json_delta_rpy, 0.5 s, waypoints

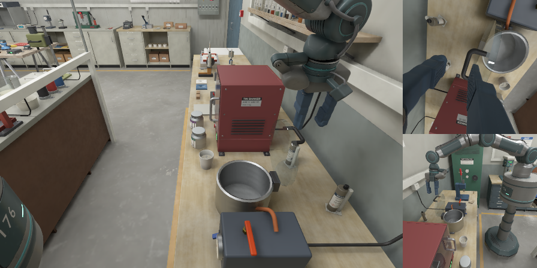R 818 -58 1119, 14 9 -99, -90 43 -8, 40. Camera 387 -354 1397, 36 74 -57, 90 -44 0

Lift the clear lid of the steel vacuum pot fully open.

{"arm": {"position": {"x": -46.8, "y": 25.4, "z": 4.6}, "rotation": {"roll": -4.1, "pitch": -11.8, "yaw": 0.9}}}
